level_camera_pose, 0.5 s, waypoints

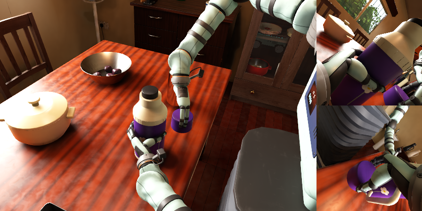R 108 548 621, 0 100 0, 1 0 -100, 69, tips 13 -1 105, 18 80 106, 3 79 105. L -7 546 556, 42 -3 91, 91 0 -42, 81, tips 14 13 102, 18 -97 98, 4 -98 100. Base. Camera 674, 2 63 78, 100 -4 0
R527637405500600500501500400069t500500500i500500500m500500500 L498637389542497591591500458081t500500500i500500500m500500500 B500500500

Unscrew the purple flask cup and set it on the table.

R527657405500600500492500400054t501529499i499483500m501489499 Lt499467503i500519505m500517502
